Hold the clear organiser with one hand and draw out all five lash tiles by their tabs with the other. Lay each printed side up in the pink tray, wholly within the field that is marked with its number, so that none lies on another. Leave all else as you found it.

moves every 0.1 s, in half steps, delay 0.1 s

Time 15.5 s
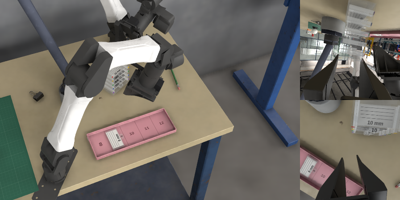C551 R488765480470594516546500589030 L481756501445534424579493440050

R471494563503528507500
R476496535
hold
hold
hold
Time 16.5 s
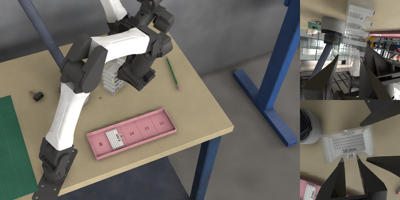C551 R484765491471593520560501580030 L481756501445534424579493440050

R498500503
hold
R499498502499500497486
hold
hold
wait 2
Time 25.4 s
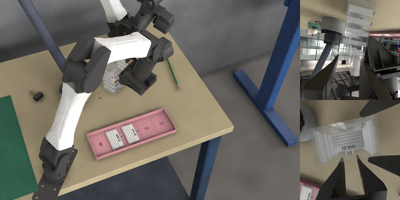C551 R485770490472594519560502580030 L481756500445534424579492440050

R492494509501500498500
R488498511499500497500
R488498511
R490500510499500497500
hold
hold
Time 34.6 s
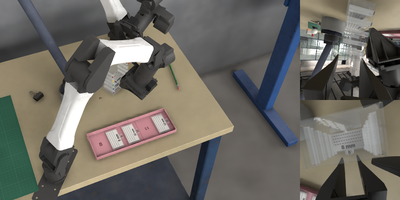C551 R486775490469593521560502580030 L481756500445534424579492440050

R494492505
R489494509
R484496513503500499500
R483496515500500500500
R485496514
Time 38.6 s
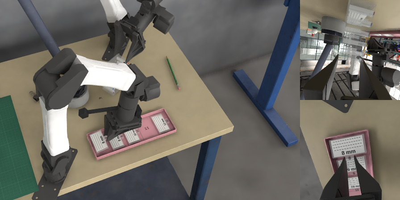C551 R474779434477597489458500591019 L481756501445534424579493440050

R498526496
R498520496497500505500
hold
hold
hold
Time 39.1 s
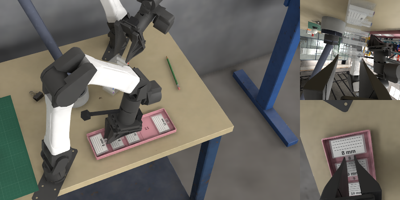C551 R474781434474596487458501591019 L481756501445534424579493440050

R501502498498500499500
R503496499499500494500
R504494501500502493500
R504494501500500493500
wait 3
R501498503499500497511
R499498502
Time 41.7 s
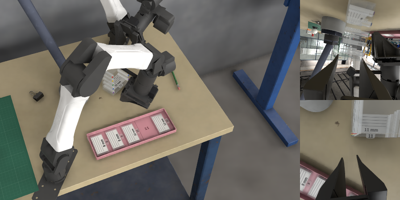C551 R487777482474595516549499587030 L481756501445534424579493440050

R479524573499528512500
R479516541499514509500
hold
hold
R498504511502500501500
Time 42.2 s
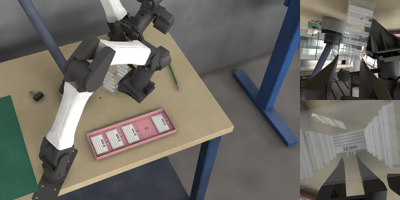C551 R484780490471594518560503580030 L481756501445534424579493440050

hold
R494502513
R491500516503500499500
R492500519
R493500517
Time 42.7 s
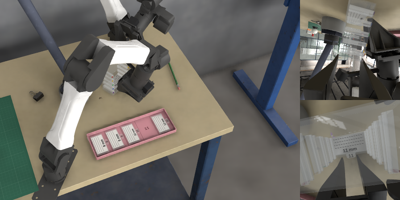C551 R483780491472594518560502580030 L481756501445534424579493440050

R495500514
hold
hold
R499500509503500499486
hold
hold
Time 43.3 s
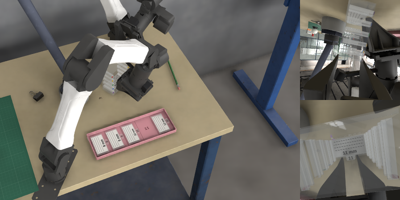C551 R483780492472594519560502580019 L481756501445534424579493440050

R495500507
hold
R495500507500500500495
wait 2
R509500494
R520500482499500502500
R531500475
R540502470
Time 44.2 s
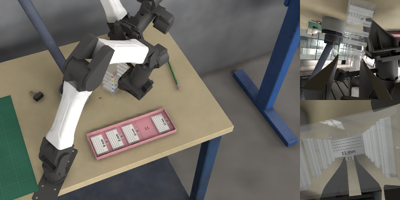C551 R484780491472594518560502580019 L481756501445534424579493440050

R549504464
R552506460498498499500
R557502452499490497500
R561498443500478493500
R564490420500448486500
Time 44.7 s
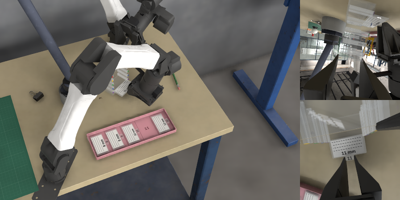C551 R494780483473594518558501582019 L481756501445534424579493440050

R562482399499420480500
R560476384499398480500
R557476379497392483500
R550486381495396489500
R541498395493406495500
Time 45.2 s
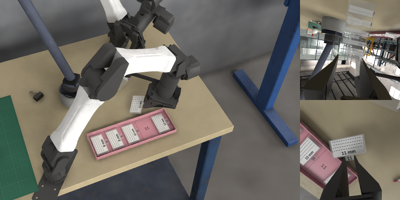C551 R507776462480598503498496600019 L481756501445534424579493440050

R526518420493432500500
R515534447493456503500
R506532470495478504500
hold
hold
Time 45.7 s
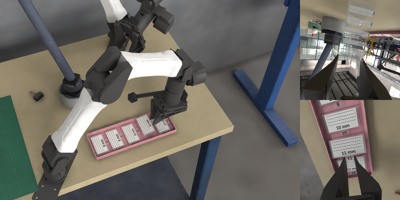C551 R511778449482598492459500591019 L481756501445534424579493440050

hold
R501516496
R504522498497500501500
R504524498
R501520498
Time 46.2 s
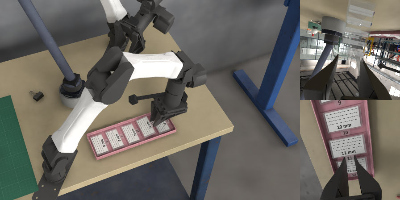C551 R512780450482598492458500591019 L481756501445534424579493440050

R498516499496502502500
R499514497
hold
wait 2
R496504499496500502500
R490500500498498503500
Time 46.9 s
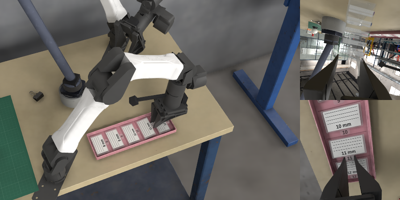C551 R512781450482598491459500591019 L481756501445534424579493440050

hold
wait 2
R496500499497500501511
R497500501500500500500
hold
hold
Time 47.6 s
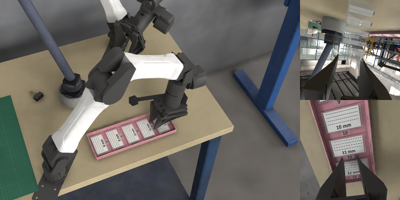C551 R511781450481598491459500591030 L481756501445534424579493440050

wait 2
R499486502 L500498500497500501525
R503468502 L497498501498500499500
R507444505501498496500 L497500501
R510428510504498491500 L500500500498500499500
R515426510506500487500 L503498499501502496500
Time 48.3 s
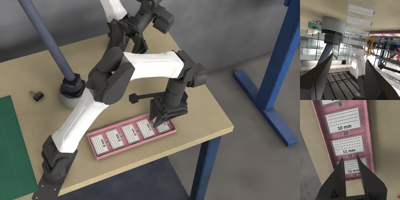C551 R512776450481598491459501591030 L481756501445534424579492440075

R518430512507500486500 L504498498507502490500
R514448512 L507496497513500485500
L507494493519498479500
R502480504 L506494492528496473500
L503496492536496469500
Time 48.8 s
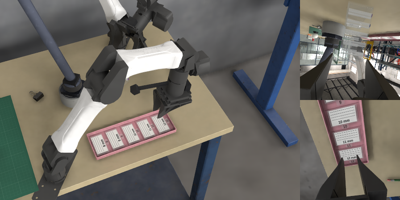C551 R514768451486599494459500591030 L481757501448546428578492438075

L501498491544494465500
L501500491548494462500
L499500494548494462500
L498498499547494464500
L499500497542494468500
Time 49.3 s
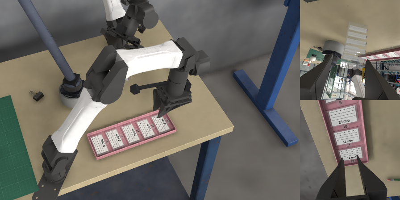C551 R514768451486599494459500591030 L481758501464579450577495437075

L501500496535496471500
L501498496525498478500
L502498497519498484500
hold
hold
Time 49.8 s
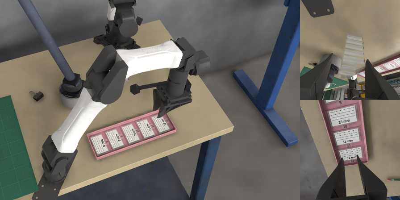C551 R514768451486599494459500591030 L481759501480593469577496437075

hold
L504496488499498497500
L506496477499498494500
L504496473
L501496477
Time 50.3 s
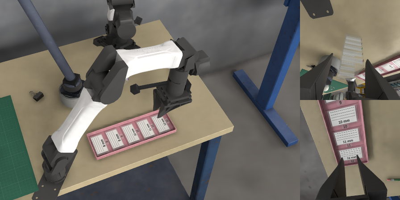C551 R514768451486599494459500591030 L481759499482594470577495437075

L500496483
hold
hold
hold
L500494493498500499471
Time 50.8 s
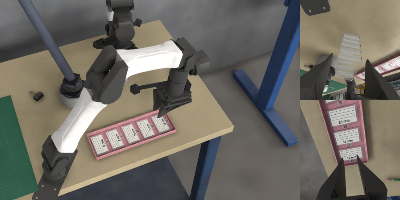C551 R514768451486599494459500591030 L481759498482594470577495437075

hold
hold
hold
hold
hold
L484500520500498500494
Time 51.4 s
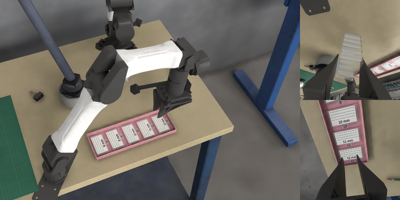C551 R514768451486599494459500591030 L481759498482594470577494437050

L466502542503498499500
L458504554502500501500
L462506552
L475508536
hold
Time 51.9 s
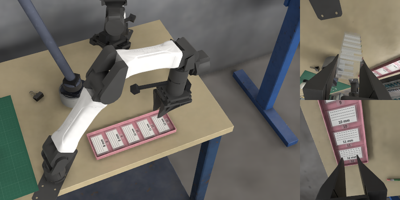C551 R514768451486599494459500591030 L474759504482593469577494437050

L494508515
hold
L498508513506500502525
hold
L501502513504500501500
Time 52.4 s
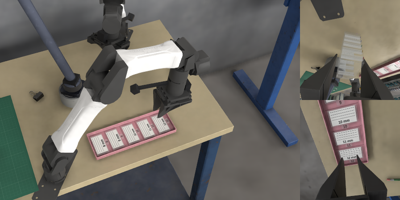C551 R514768451486599494459500591030 L474759505482593469578494437075

L507476515500500500500
L512446518497500501500
L503418527
L489406534
L477420540
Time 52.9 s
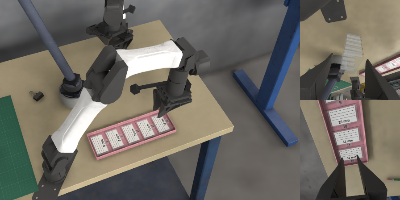C551 R514768451486599494459500591030 L474749509482593469578494437075

L472440537
L479466524
L489480512
hold
hold
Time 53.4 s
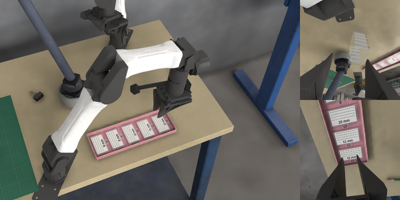C551 R514768451486599494459500591030 L471742514482593469577494437075

hold
hold
hold
hold
hold
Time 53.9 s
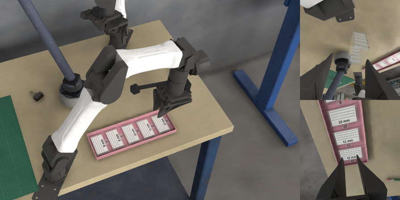C551 R514767451486599494459500591030 L471742514482593469577494437075

hold
hold
hold
hold
hold
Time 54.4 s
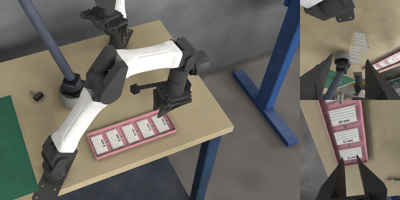C551 R514767451486599494459500591030 L471742514482593469577494437075

done
